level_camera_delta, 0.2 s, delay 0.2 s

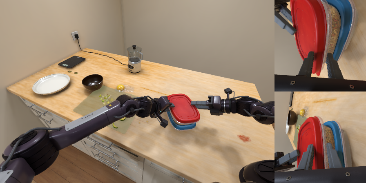R 305 481 435, -75 47 47, 57 82 10, 26. L 170 482 417, 71 54 46, -57 82 -8, 26. Camera 595, 0 66 75, 100 0 0

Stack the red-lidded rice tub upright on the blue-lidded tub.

R500500500501500499516 L499501500500500499516
